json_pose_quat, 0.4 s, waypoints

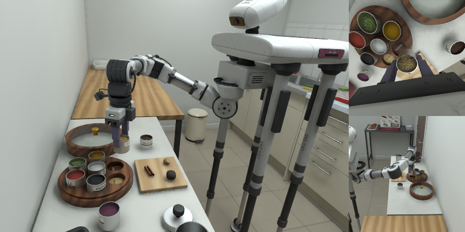R 718 127 118, 0 0 -100, -58 -82 0, 51. Base. Camera 827 805 485, -37 -85 -38, -93 37 7
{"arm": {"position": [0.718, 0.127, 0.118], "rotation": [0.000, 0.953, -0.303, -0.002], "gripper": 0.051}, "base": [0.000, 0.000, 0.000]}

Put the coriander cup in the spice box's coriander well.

{"arm": {"position": [0.749, 0.206, 0.108], "rotation": [0.000, 0.952, -0.308, -0.003], "gripper": 0.045}}
